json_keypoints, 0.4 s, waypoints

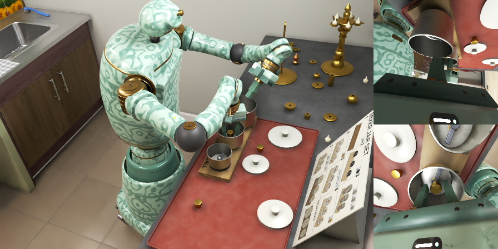R 424 -144 80, 0 -1 -100, -94 -33 0, 36. L 476 -1 163, -50 -49 -71, 71 -70 -1, 0. Base. Camera 628 -1250 1061, -25 73 -63, 96 25 -9
{"right": {"points": [424.4, -143.7, 200.4, 450.7, -135.0, 80.3, 397.4, -153.7, 80.5]}, "left": {"points": [535.0, 58.5, 248.5, 482.6, -7.8, 162.7, 468.4, 6.3, 162.8]}, "base": [0.0, 0.0, 0.000]}

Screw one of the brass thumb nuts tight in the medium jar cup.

{"right": {"points": [424.0, -143.0, 199.3, 432.6, -117.8, 79.0, 414.1, -171.1, 79.7]}, "left": {"points": [535.0, 58.4, 248.3, 482.6, -7.9, 162.6, 468.3, 6.3, 162.7]}, "base": [-0.1, -0.1, 0.000]}
